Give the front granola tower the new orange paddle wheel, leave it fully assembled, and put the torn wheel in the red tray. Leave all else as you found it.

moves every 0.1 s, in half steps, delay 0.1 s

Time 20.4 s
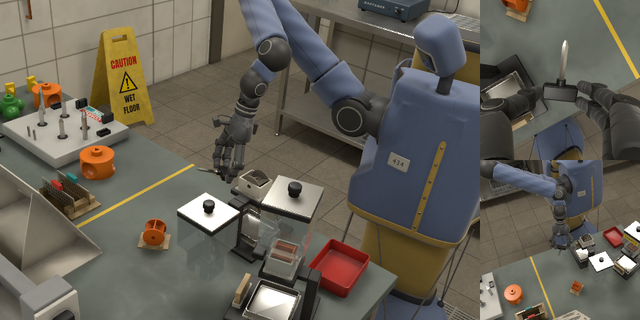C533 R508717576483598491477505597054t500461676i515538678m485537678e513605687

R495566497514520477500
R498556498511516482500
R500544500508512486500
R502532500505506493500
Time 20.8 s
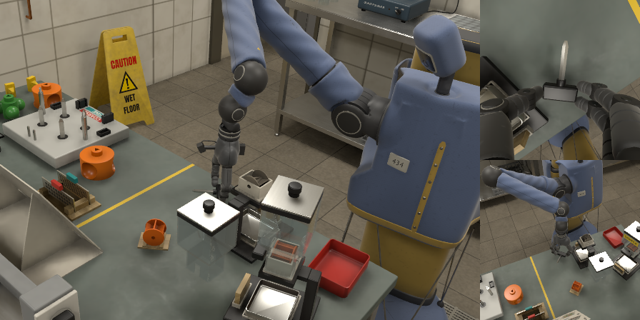C533 R507730575497600501489499599054t500461676i515538678m485537678e508607678

R502522500502502498500
hold
R502500502
hold
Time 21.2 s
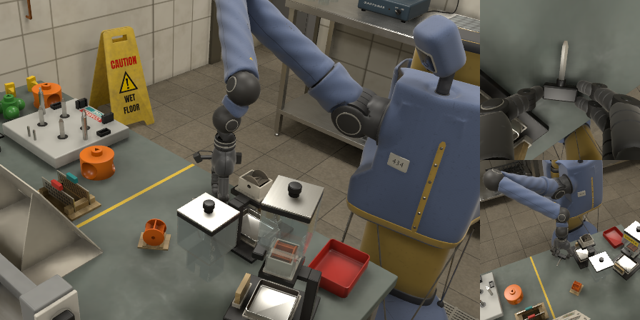C533 R507735575500600503492497600054t500461676i515538678m485537678e505609675

hold
Rt500518496i500484497m500484497
R502496500t500506499i500495499m500494499
R502494500t500499500i500501500m500501500
R502490500t500498500i500502500m500502500
R502476502t500497500i500503500m500503500
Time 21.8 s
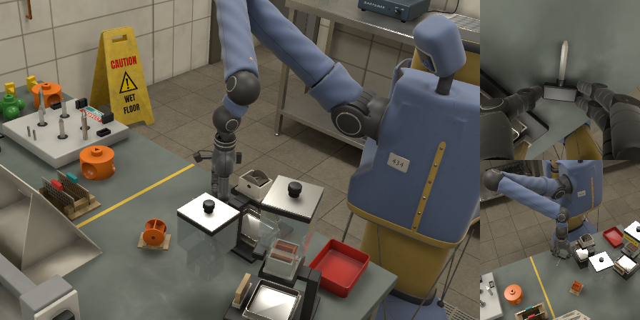C533 R507735575500600503492498600057t500459676i515539678m485538678e505609675

R504460501498502502500t500497500i500504500m500504500
R507448497493506507500t500493500i500508500m500508500
R511442492489512516500
R514434487484518521500m500505500
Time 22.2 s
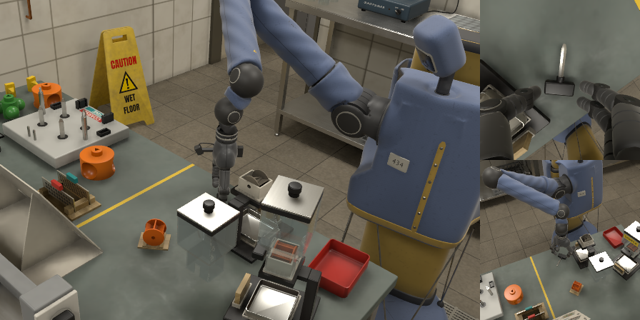C533 R507727575497600499495501600068t500454676i515545678m485544678e510606680

R517426484480520522500
R517420482478522523500
R518416478478524521500e531484535
R521410473478526514500
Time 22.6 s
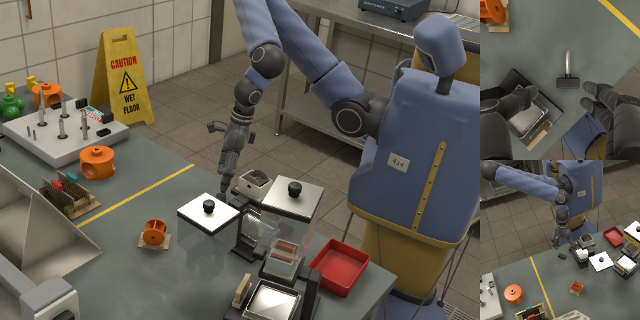C533 R510711571480597487510515598074t500451676i515548678m485547678e517601688

R525404469479528508500
R526400464484528501500
R527400458488528492500
R530404454495528485500
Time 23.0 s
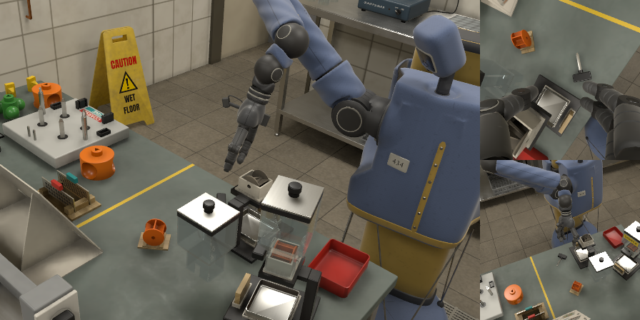C533 R514691564472594479528529591074t500451676i515548678m485547678e527592688

R531412449500528478500
R534428443507526474500
R535448438511526473500
R538476436515524475500e503468398
